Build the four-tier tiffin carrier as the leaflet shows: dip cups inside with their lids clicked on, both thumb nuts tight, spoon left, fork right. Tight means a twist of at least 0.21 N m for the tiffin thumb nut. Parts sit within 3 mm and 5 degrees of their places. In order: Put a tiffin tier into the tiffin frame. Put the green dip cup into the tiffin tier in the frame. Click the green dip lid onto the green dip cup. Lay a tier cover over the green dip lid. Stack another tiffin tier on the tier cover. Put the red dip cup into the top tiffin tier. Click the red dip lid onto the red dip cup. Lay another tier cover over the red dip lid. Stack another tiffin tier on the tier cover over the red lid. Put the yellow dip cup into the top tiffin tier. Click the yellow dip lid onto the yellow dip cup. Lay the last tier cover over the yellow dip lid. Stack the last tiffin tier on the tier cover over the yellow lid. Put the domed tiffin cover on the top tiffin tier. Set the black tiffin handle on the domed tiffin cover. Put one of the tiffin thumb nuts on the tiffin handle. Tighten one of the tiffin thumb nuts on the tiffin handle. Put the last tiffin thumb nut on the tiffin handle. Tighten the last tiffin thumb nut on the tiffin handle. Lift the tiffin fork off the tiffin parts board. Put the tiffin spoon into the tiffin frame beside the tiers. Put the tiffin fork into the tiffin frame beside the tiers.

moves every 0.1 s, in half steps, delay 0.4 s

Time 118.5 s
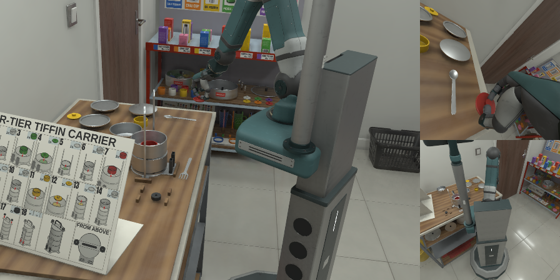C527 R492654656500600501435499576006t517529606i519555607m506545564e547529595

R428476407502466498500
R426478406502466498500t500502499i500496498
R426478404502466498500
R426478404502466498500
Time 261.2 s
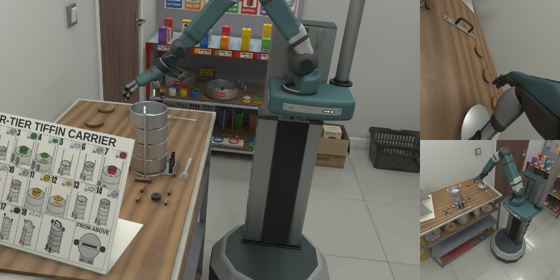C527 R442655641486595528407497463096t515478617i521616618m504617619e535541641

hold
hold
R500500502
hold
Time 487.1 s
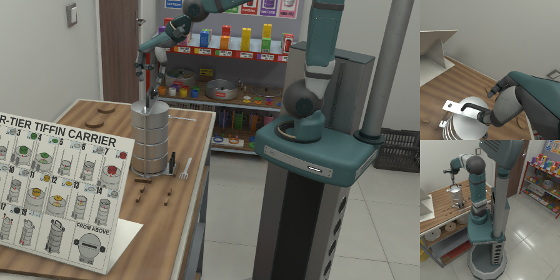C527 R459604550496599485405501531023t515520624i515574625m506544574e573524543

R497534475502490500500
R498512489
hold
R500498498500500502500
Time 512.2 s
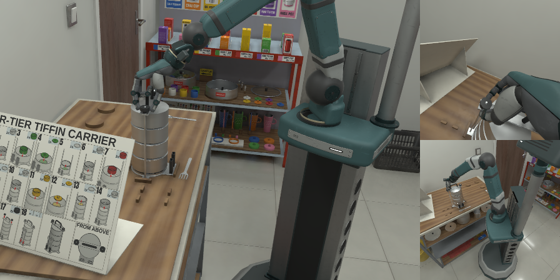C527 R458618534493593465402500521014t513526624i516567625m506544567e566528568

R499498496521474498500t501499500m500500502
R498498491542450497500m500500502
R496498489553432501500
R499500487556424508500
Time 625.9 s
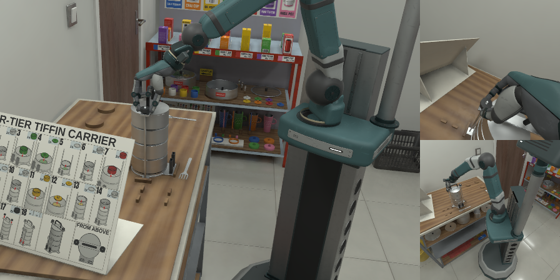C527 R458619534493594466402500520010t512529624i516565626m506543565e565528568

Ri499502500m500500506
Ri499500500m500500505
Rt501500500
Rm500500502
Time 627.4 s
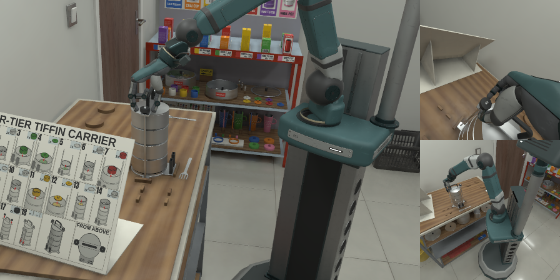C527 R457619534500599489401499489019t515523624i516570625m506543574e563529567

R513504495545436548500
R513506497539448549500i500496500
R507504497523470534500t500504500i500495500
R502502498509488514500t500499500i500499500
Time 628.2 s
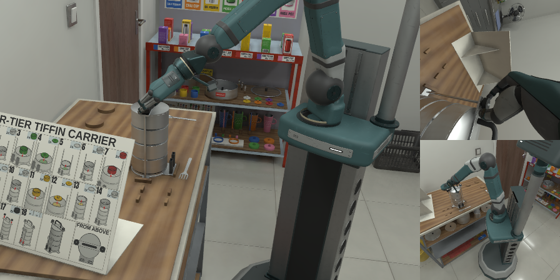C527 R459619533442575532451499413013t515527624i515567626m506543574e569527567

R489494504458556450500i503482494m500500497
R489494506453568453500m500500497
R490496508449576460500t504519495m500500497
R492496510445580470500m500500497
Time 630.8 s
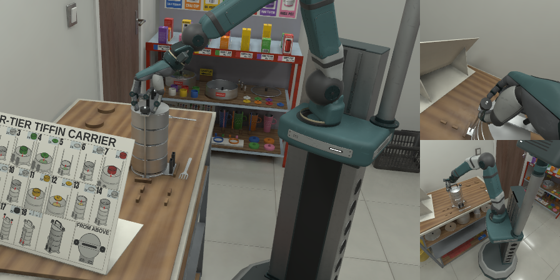C527 R458619534494594467402500519018t514524624i515570625m507543574e565528568

R506502489556418524500
R508502490554422534500
R512504492550428542500t501504500i500496500
R513504495545438548500
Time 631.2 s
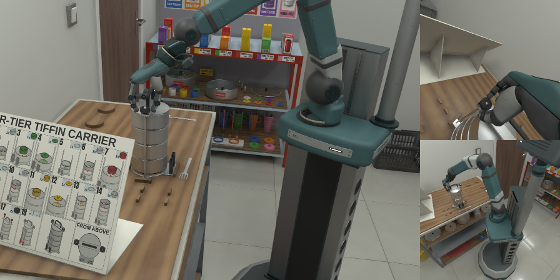C527 R458619534499600498403499475018t514524624i515570625m507543574e562529566

R513506497539448549500i500496500
R507504497523470534500t500503500i500496500
R502502498509488514500t500501500
Rt500509498i501490497m500501498
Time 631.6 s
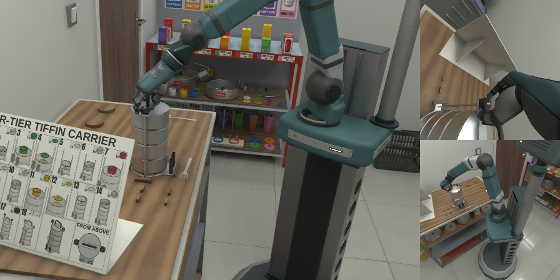C527 R458619533469591528431499427017t515524624i515570625m507543574e565528566

R498500500497502495500t501516496i503484495m500500497
R496496501485520476500t501519494i503482494m500500497
R491494502470540459500t501519494i503482494m500500497
R487494503458556450500m500500497
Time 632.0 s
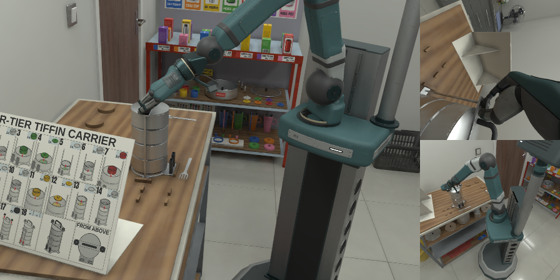C527 R459619533441574532452499413013t516526624i515566626m507543574e569527567

R489496506453566453500m500500497
R490496508449576460500m500500497
R492496510445580470500
R495498513443582478500t506518495i501484495m500500497
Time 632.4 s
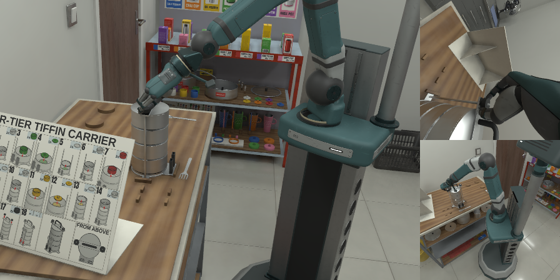C527 R458619533457585531440499420011t515528624i516565625m507543570e567527566

R499500514444580486500
R501500515444574494500t508518495m500500497
R503502515449564501500t506514496i501487496m500501499
R502502511467540503500t502504499i501495499m500500501
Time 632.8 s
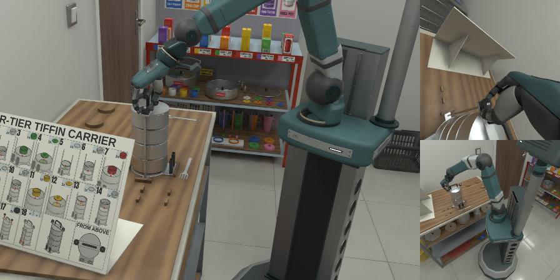C527 R458619533498600503405499468010t511529624i517563625m507544566e562529566

Rt499499500i501501500
Rt498496500i501503500
Ri500503500
hold
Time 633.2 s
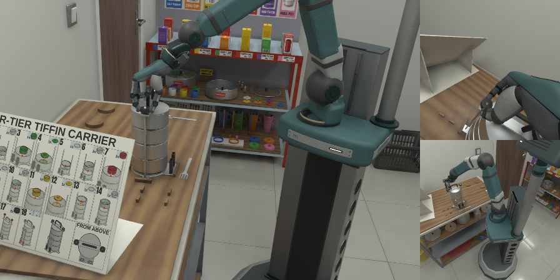C527 R458619534494594468401500517010t513529624i516564625m507544564e565528568

Rt500498500m500500502
Rt502498500i499501500m500500505
Rt503498500i499502500m500500506
Rm499500506
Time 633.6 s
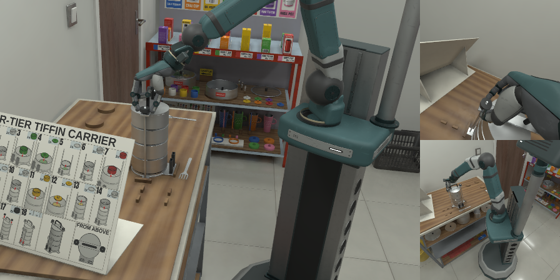C527 R458619534493594466402500520015t511525624i516568625m507544565e565528568

hold
Ri500501500
Rm500500502
Rt501500501
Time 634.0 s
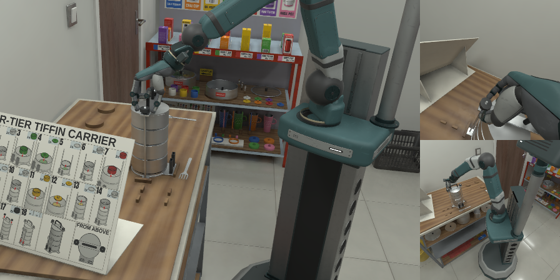C527 R458619534493594466402500520018t514523624i515569625m507543571e565528568

hold
R500500498504496499500
R499498496521474498500
R498498491541450499500
R498498489553432501500
R501498488556424508500
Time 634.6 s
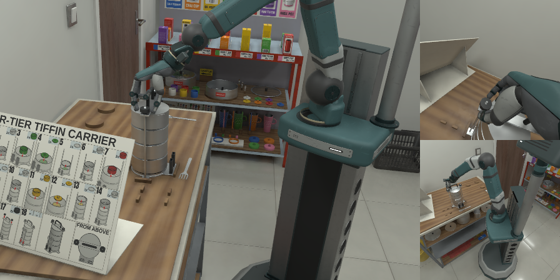C527 R458619534494594466402500519019t515523625i516571625m506543574e565528568

R504500489556420516500
R506502489554418524500
R508502490552422534500
R512504492550428542500t500506500i499496500
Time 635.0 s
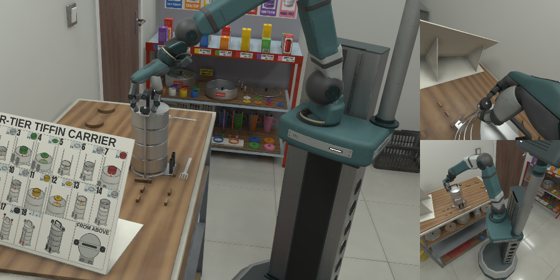C527 R458619534500600494402499482019t515523625i516571625m506543574e563529567

R513504495545436548500
R513506497539448549500t500506500i500496500
R507504497523470534500t500501500i500495500
R502502498509488514500t500501499i500499500
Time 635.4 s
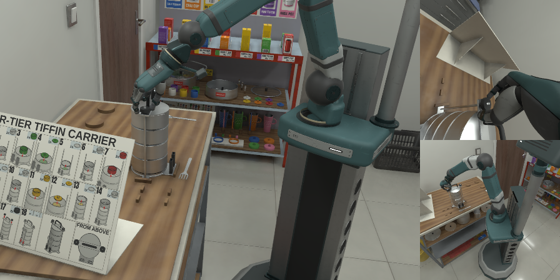C527 R458619533474593526427499432019t515523625i516571625m506543574e564529566

Rt500508497i501493498m500500499
R498500500497504495500t501517495i502487496m500500497
R494496501485520476500t501522493i503482494
R489494502470540459500m500500497
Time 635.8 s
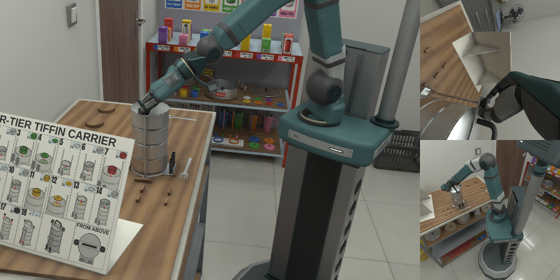C527 R459619533441574532451500413014t516526625i515567626m506543574e569527567

R487494503457556452500t502520494m500500497
R489494506453568453500m500500497
R490496508449576460500m500500497
R492498510446580468500t505520494m500500497
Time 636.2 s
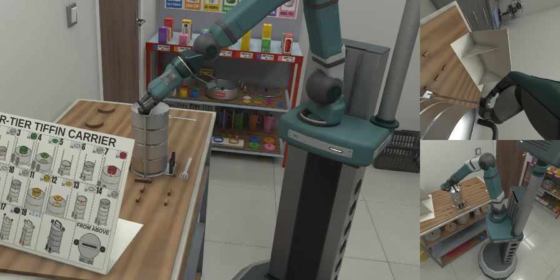C527 R458619533452582531444499417011t515528624i516565625m506543572e568527566

R495498513445582478500
R499500514444580486500t507520494m500500497
R501500515446574496500
R503502513449564501500t506515496i501488497
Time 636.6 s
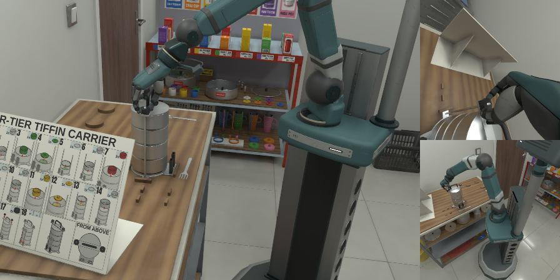C527 R458619533492599512411499454010t512529624i516564624m506543568e563529566

R502502509467540503500t502505499i500496499m500500501
Rt499498500i500501500
R499500504t499496500i500502500
Ri500502500m500500501
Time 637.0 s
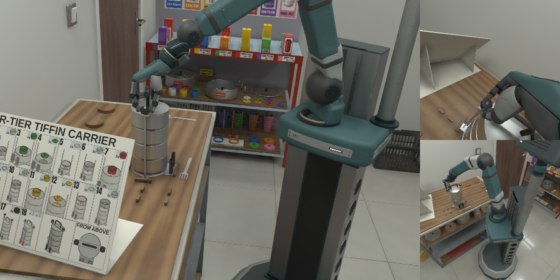C527 R458619534497597475400499508009t512530624i516565625m506543565e564528567

hold
Rt500497500m500500501
Rt502498500i500501500m500500504
Rt503498500i499502500m500500506
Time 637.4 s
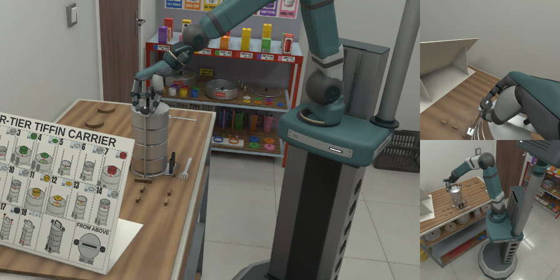C527 R458619534493594466402500520013t512527624i516567625m506543566e565528568

Rm500500506
Rm500500502
Rm500500502
Rt501500500
Rm500501502
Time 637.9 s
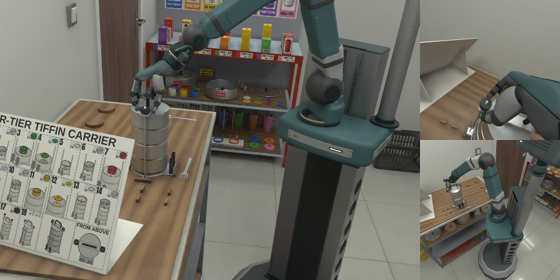C527 R458619534493594466402500520017t513524624i516569625m506543570e565528568

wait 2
R499500496519478498500
R497498493538454496500
R496498491547440500500
R498498489548434504500
R503500488547434510500
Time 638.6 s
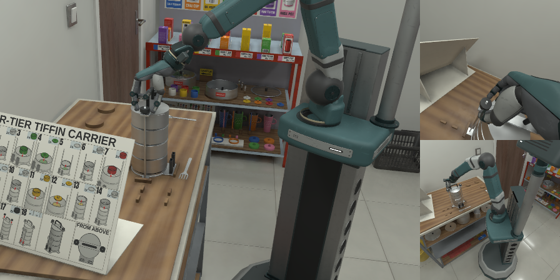C527 R458619534493594466402500519018t515524624i515570625m506544574e565528568

R504500491540440513500t500504500i500496500
R503500495525462509500
hold
R500500498502498500500t500503500i500496500
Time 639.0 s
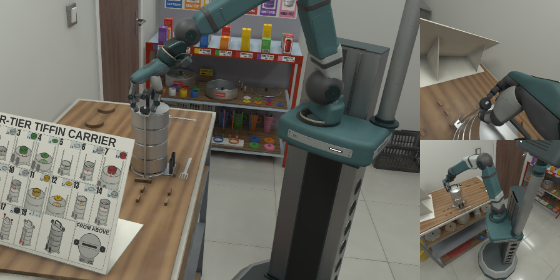C527 R458619534500600499403499475018t515524624i515570625m506544574e562529566

Ri500501500
Rt500499500i500499500
Rt501510498i501489497m500500498
Rt502521493i503477492m500500497
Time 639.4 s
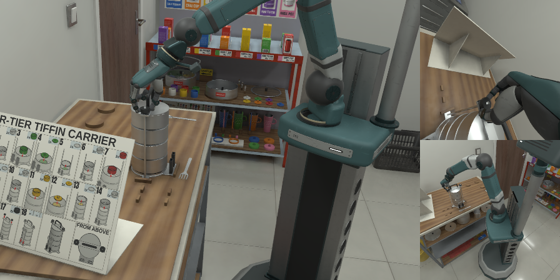C527 R458619533493599513411500454013t515527624i515567625m506544574e562529566

R500500500498502500500t503529489i505471488m500500497
R500500502491514496500m500500497
R497500503481530492500t504529489i505472488m500500497
R497500505473538490500m500500497
R498500508471542492500t506529489m500500497
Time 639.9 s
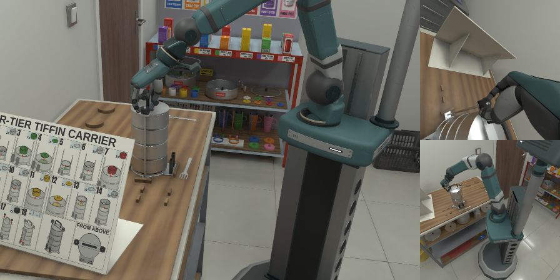C527 R458619533493599513411500454010t514529624i515564625m507544572e562529566

R498500508471544494500m500500497
R500500508470542496500
R500500508472540498500t509529489m500500497
R500502508474534498500
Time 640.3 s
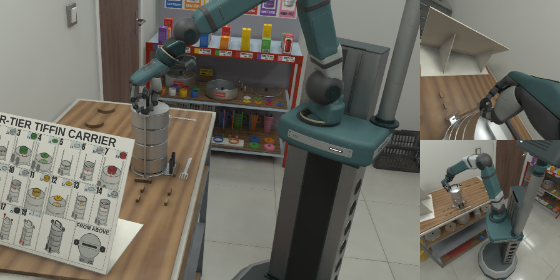C527 R458619533500600497403499477009t511530624i518564625m507544568e562529566

R501500506484522501500
Rt511529489m500501498
R500500502
hold
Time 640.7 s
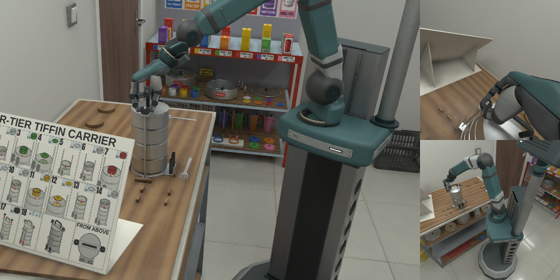C527 R458619534500598479400500502009t511530623i518564625m507544565e563529567

hold
Rt507522492i501478491
Rt503508498i500493498
Rt500499500i500501500
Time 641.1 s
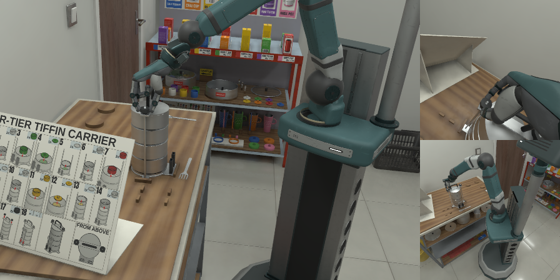C527 R458619534498597474400500508010t513530624i518564625m507545563e564528568

Rt500497500i501503500
Rt500496500i501503500
hold
hold
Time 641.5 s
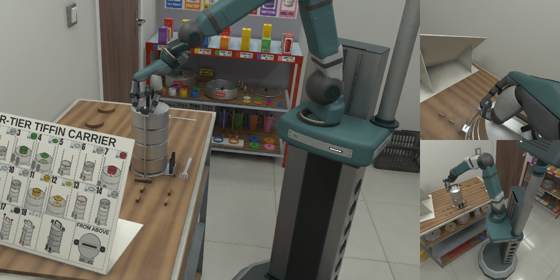C527 R458619534498597474400500508011t513529624i518565625m507545563e564528568

Rt501498500i498501500m500499504
Rt502498500m500500506
Ri497502500m500500506
Rm500500506
Rm500499505
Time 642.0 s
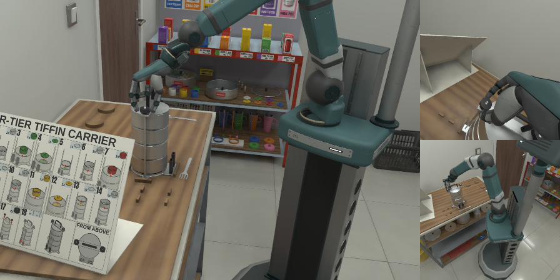C527 R458619534498597474400500509017t513525624i519568625m507545563e564528568

Rm500499504
hold
Rt501500501
R500500500504494501500
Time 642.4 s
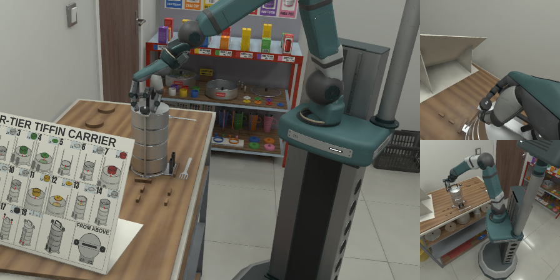C527 R458619534498597474400500509019t514523624i516570625m507545570e564528568

R499500494526466502500
R498498489548436504500
R501498488559418511500
R504500489555418518500t500506500i500496500
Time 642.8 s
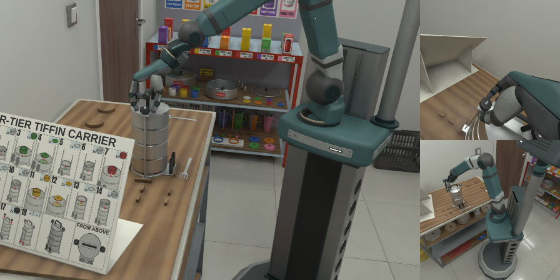C527 R458619534498597475400500508019t515523624i516570625m507543574e564528568

R504500493536446514500
Rt500506500
R500500498502496500500t500501500i500496500
Rt500506498i500496499
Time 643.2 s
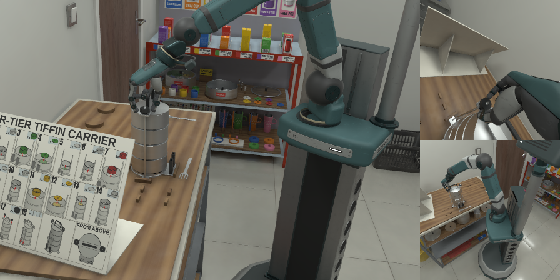C527 R458619534494599511410499457017t515524625i516570625m507543574e562529566

Rt501518494i502485495m500500498
Rt503529489i504475490m500500497
Rt503531488i505472489m500500497
R500500500498502500500m500500497
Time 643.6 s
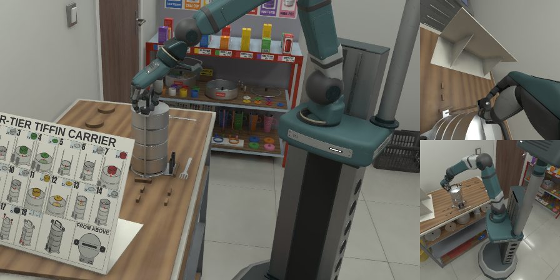C527 R458619533490598517414500448013t515527625i516566625m507543574e563529566

R498500502489516496500m500500497
R497498503480532490500m500500497
R497498505472542488500m500500497
R496500507470546489500
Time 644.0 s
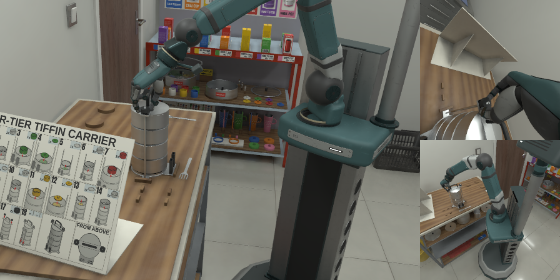C527 R458619533490598516414500448010t515529624i515564625m507544571e562529566

R498500508467548491500t506530488i505474489m500500497
R498500510466548495500
R500500510468544497500
R502502511471538500500t510530488m500501498
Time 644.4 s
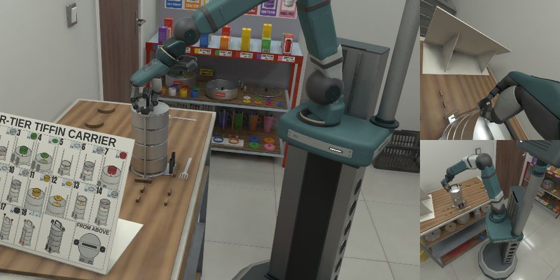C527 R458619533500600500404499474009t512529624i515564625m507544567e562529566

R501502506482524500500
R501500504
hold
hold
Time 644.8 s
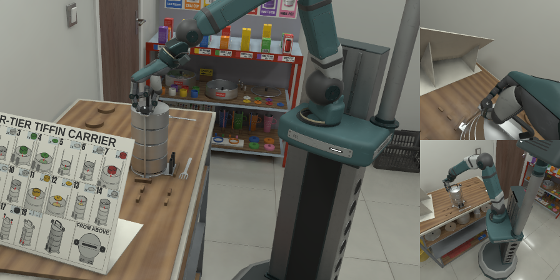C527 R458619534499597477400500505009t511530624i516564625m507544564e564528567

hold
hold
Rt504516496i502486496
Rt499500500i500500501
